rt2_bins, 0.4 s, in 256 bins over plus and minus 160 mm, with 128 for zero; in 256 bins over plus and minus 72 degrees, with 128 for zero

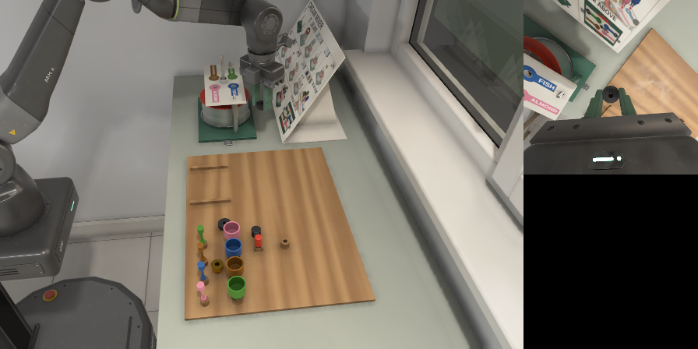R 667 216 155, 0 0 -100, 66 -75 0, 28. Base. Camera 542 -761 773, 10 74 -66, 99 -12 0

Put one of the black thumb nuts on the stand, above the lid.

0 118 206 156 128 128 185 255 128 128 128
